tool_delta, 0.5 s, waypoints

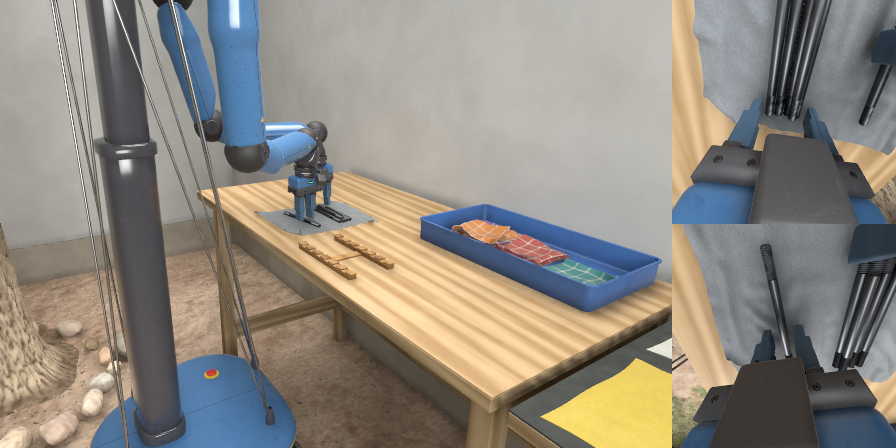R -87 454 1406, -3 100 4, 73 -1 68, 30. L -53 455 1544, 3 100 -6, -84 0 -54, 59. Base. Camera 478, 0 32 95, 100 -1 0

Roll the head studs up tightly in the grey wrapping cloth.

R499499508500500500497 L500500506500500500500 B500500500
